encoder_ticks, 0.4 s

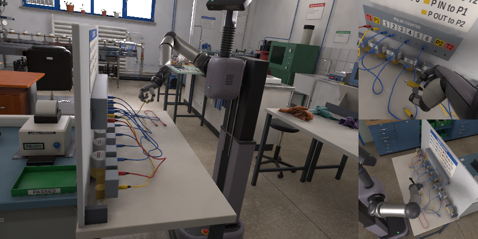R joints 126 33 45 129 38 38 -39, 455 32 1010, 3 53 -85, 100 -7 0, 2, tips 14 28 90, 16 47 92, 6 38 53, -9 36 47. Torso joints 818. Base. Camera 646 1234 1352, -28 -90 -32, -96 26 10
3478,2429,2558,3512,2480,2480,1607,2,14,28,90,16,47,92,6,38,53,-9,36,47,818,0,0,2048

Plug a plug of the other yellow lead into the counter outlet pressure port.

3484,2347,2609,3486,2593,2668,1737,0,17,45,81,19,31,81,6,38,53,-9,36,47,818,0,0,2048
